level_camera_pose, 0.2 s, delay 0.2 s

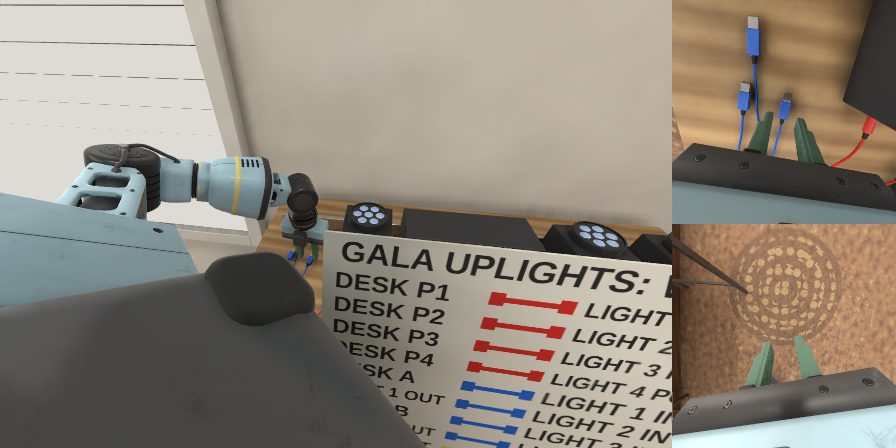R 560 382 -427, 32 95 6, 17 0 -99, 30. L -77 537 511, 2 100 5, 96 0 -28, 31. Base. Head 52 40. Camera 579, 0 64 77, 100 0 0
R640596143532595506517500401030 L481634378502600505596500472031 B500500500 E500500

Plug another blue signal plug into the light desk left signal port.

L481642379501600505596500472031
